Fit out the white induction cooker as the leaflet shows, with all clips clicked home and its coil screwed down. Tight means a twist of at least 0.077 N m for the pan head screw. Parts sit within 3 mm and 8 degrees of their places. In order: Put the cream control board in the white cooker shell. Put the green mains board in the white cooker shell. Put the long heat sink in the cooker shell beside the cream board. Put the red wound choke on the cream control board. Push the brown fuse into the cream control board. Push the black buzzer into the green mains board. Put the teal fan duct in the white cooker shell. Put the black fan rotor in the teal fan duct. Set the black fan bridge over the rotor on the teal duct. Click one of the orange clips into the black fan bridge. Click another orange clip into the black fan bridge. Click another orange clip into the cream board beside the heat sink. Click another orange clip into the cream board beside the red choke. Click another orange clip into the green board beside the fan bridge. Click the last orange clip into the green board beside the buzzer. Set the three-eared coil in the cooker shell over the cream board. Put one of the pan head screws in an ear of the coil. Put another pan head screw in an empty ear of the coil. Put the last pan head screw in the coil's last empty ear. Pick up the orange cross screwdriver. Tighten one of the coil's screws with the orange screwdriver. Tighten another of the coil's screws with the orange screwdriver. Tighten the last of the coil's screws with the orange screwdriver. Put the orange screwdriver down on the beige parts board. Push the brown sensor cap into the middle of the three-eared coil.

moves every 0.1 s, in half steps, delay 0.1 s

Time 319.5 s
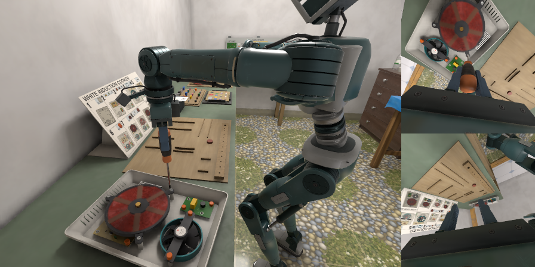C528 R544566523459570441582500443047e640531565 L476572368499600500471500596029e542516333

L500500498500382500500
L500500498500382500500
L502498498500382500500
L502500500500382500500e504488502
L502500500500382502500
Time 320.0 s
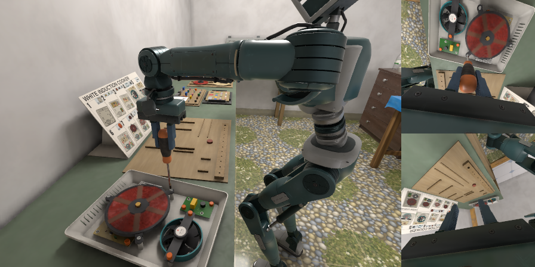C528 R544566523459570441582500443047e640531565 L477572367500600500402500521029e543512333

L502500500500384500500
L502498500500382500500
L502500502500382500500e501484506
L504500500500382500500
L502500502500382500500
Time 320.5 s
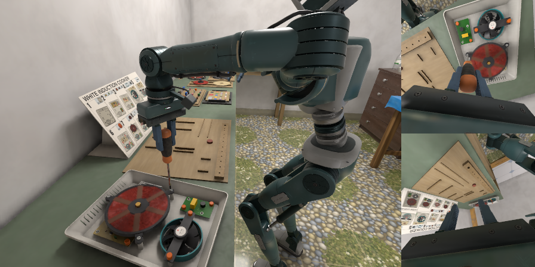C528 R544566523459570441582500443047e640531565 L477572367499600500436499423029e544508335

L502500502500382500500
L502500502500382500500e499482508
L502500502500382500500
L500500502500382500500
L500500502500382500500
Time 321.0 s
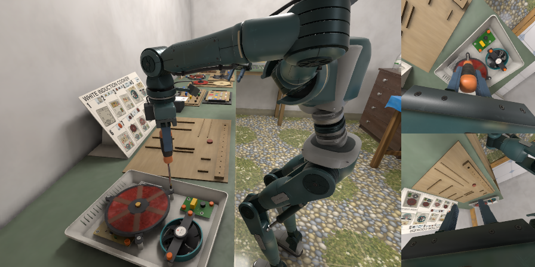C528 R544566522459570441582500443047e640531565 L478572368499600500537500407029e544503337

L498498502500382500500
L498500502500390500500
L498500500500430498500e497488508
L500500500500474500500
L500508500
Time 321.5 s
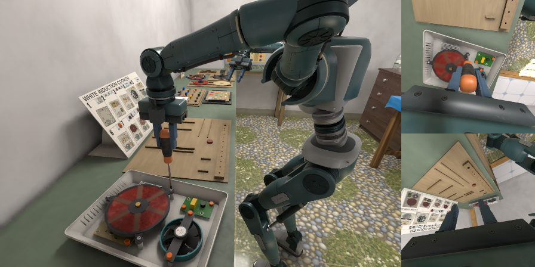C528 R544566523459570441582500443047e640531565 L477572368500600500597500475029e543496341

L502516500500500500500
L500514500
hold
hold
L502508498500546498500
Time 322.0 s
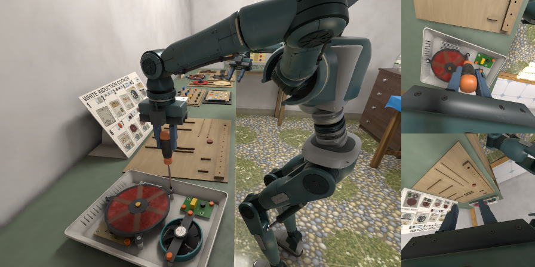C528 R544566523459570441582500443047e640531565 L477573368499600500597501477029e543496341

L502508498500592500500
L502508498500612500500
L502508498500614500500
L500508498500616500500e501532484
L500508498498616500500e499532486
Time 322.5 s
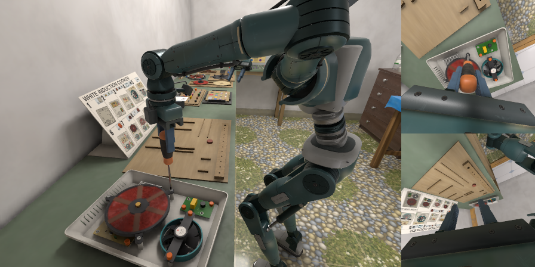C528 R544566523459570441582500443047e640531565 L477574368499600500549501413029e544501338

L500508498498614500500
L498508496500614500500
L498508496500616500500
L498506496500614500500
L498506498498616500500
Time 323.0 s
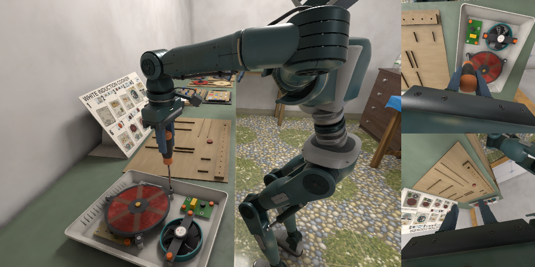C528 R544566523459570441582500443047e640531565 L477574367499600500451500413029e544507335

L498506498498616500500e497524492
L496506498498616500500
L496506498500608500500
L498506498500570500500
hold
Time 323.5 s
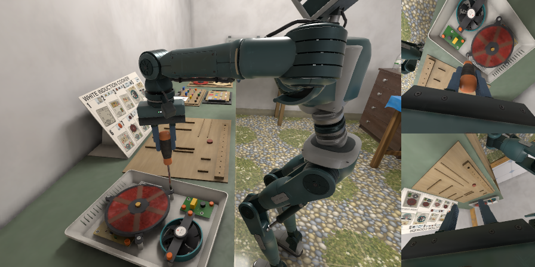C528 R544566523459570441582500443047e640531565 L477574367500600500400500492029e543512334

L500506500498506502500
hold
hold
L498506498500524500500
L498506498500548500500
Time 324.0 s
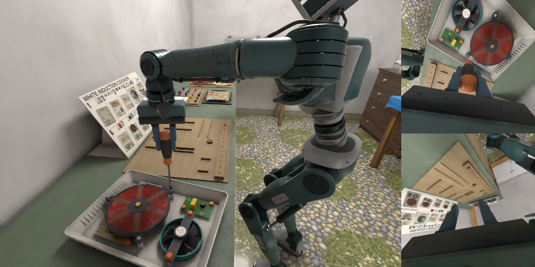C528 R544566523459570441582500443047e640531565 L477574367499600500400499499029e543512334

L498506498500560500500
L498506500498562502500
L498506500498562502500e498514496
L498506500500558500500
L496506498500538500500
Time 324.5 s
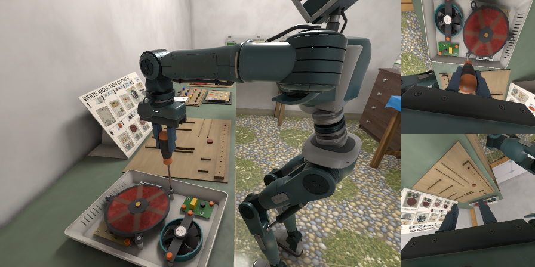C528 R544566523459570441582500443047e640531565 L477574367499600500412499548029e543514333

L498506500
L498506500498508502500
hold
hold
L498506498500492502500
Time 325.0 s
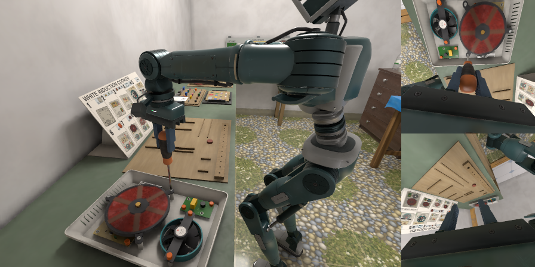C528 R544566523459570441582500443047e640531565 L477574367500600500418499557029e542515333

L498506498500482502500
L498506500498486500500
L498506500498494500500
hold
L500506498500500502500
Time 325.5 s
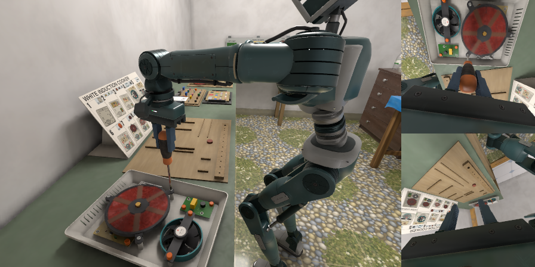C528 R544566523459570441582500443047e640531565 L477574367500600500413500550029e542514333

hold
hold
L498488500
L498470500
L501448506500502500500
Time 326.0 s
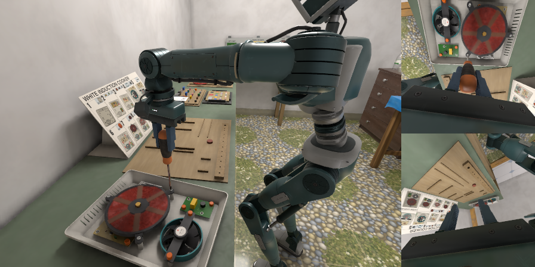C528 R544566523459570441582500443047e640531565 L476572367499600500413499550029e543514333

L508440517502504500500
L521460550508516501500
L532486583514528503500
L540502605516534505500
L540508609516534505500e484524499
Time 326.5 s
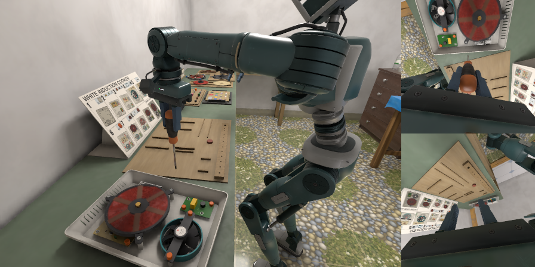C528 R544566523459570441582500443047e640531565 L481563380498600507421494561029e543514333

L542508609518534504500
L542506609518534504500
L542506609518534504500
L544508608518534502500
L544508608518534502500
